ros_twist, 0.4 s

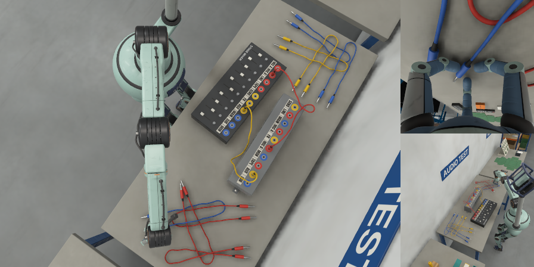R 351 -601 853, -14 -15 -98, 69 -72 1, 30, tips 0 -23 132, 19 11 132, -20 12 133. Base. Camera 433 -377 2143, -11 17 -98, 84 54 0

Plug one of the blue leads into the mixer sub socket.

twist: {linear: {x: -0.001, y: -0.001, z: -0.002}, angular: {x: 0.00, y: 0.00, z: 0.00}}
gripper: {position: 0.022}
thumb: {thumb_x: 0.000, thumb_y: 0.012, thumb_z: 0.000}
index: {index_x: -0.013, index_y: -0.007, index_z: -0.002}
middle: {middle_x: 0.011, middle_y: -0.006, middle_z: 0.000}
cmd_vel: {linear: {x: 0.000, y: 0.000}, angular: {z: 0.000}}
